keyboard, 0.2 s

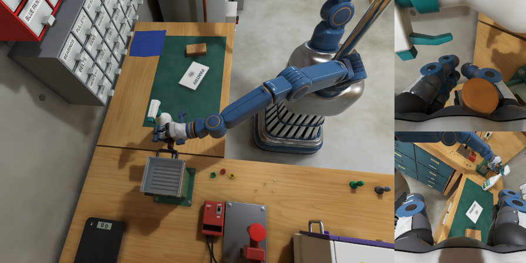R 176 561 844, -8 45 -89, -91 -40 -12, 115, tips 0 -72 116, 15 70 117, -15 70 117. L -209 704 281, -97 22 -6, 22 97 -3, 1, tips 0 13 116, 15 -11 119, -16 -11 120. Camera 1762, -9 92 39, 100 9 0

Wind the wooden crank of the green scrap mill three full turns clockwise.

L> d1 f1 z21 thumb 0 12 -1 index 0 -11 -1 middle 0 -10 -2
